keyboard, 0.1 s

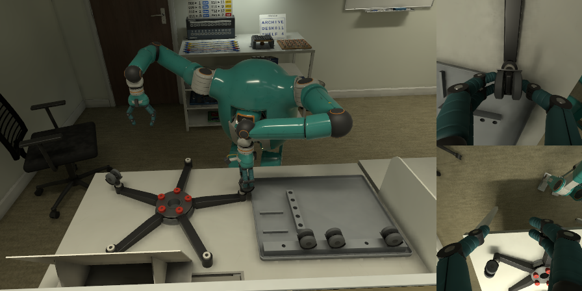R -375 680 1205, 0 100 -1, 100 0 1, 67, tips 0 -43 145, 12 41 147, -12 42 147. L 80 779 884, 0 100 -3, -20 2 98, 36, tips 0 25 144, 12 -27 146, -12 -27 146. Base. Camera 872, -2 56 83, 100 3 0

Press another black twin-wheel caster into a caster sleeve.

L> r5 s1 x15
